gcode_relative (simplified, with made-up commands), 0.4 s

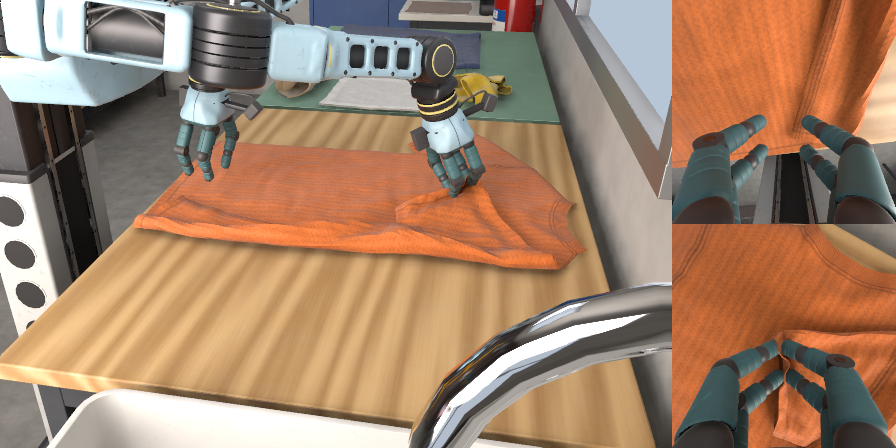R 631 16 890, 30 17 -94, 48 -88 0, 0, tips 19 -9 128, 19 5 127, -19 8 129, -19 -7 128. L 219 -25 913, -12 3 -99, -19 -98 0, 36, tips 18 26 131, 19 -26 131, -19 -26 131, -19 26 131. Base. Camera 611 -975 1335, -16 87 -47, 98 18 -1

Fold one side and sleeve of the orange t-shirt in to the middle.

T1 G91 G1 X0.0 Y-0.3 Z0.0
T2 G91 G1 X-12.7 Y-16.3 Z-15.1 A0.2 B-0.5 C-2.4 S35.6
